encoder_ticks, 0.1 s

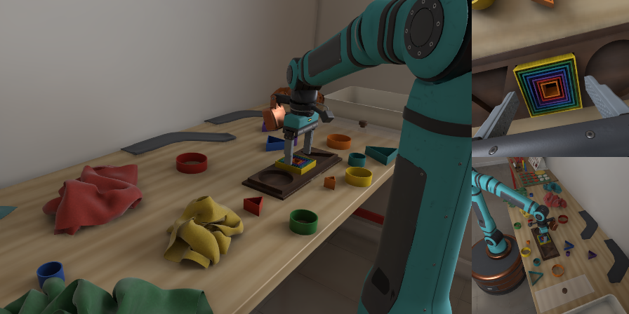R joints 62 -5 116 0 69 -42, 311 -460 56, 0 0 -100, 33 94 0, 93. Camera 161 527 462, 29 -87 -39, -94 -33 3
2748,1991,3368,2049,2832,1568,93

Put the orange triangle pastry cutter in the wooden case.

2781,1950,3393,2049,2849,1538,93
